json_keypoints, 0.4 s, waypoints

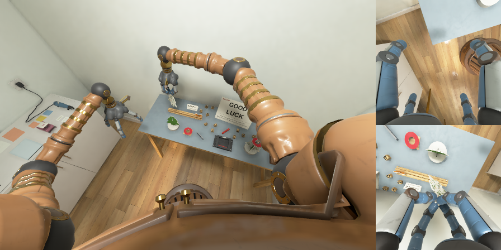R 831 -22 273, 0 -1 -100, 85 53 0, 14, tips 0 -18 176, 8 0 171, 0 15 175, -11 0 172. L 661 324 214, 0 0 -100, 0 -100 0, 195, tips 0 110 179, 110 0 179, 0 -110 179, -110 0 179. Camera 108 -11 936, 52 -10 -84, -19 -98 0
{"right": {"points": [830.1, -21.4, 393.0, 816.3, -31.4, 273.1, 844.9, -13.4, 273.0], "thumb": [0.0, -18.4, 175.6], "index": [7.9, -0.4, 170.6], "middle": [0.3, 15.0, 174.7], "ring": [-11.3, 0.2, 172.1]}, "left": {"points": [661.2, 323.6, 333.9, 661.0, 215.8, 213.9, 661.0, 431.2, 213.8], "thumb": [0.0, 109.7, 178.8], "index": [109.8, 0.0, 178.8], "middle": [0.0, -109.8, 178.8], "ring": [-109.8, 0.0, 178.8]}}

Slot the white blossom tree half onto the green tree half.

{"right": {"points": [771.1, -9.9, 429.5, 760.7, -13.0, 309.6, 780.6, -11.4, 309.5], "thumb": [0.0, -11.2, 171.1], "index": [4.4, 0.4, 168.7], "middle": [0.1, 3.5, 168.1], "ring": [-7.1, -0.6, 169.8]}, "left": {"points": [661.3, 323.5, 333.9, 661.2, 215.9, 213.9, 661.2, 431.3, 214.0]}}
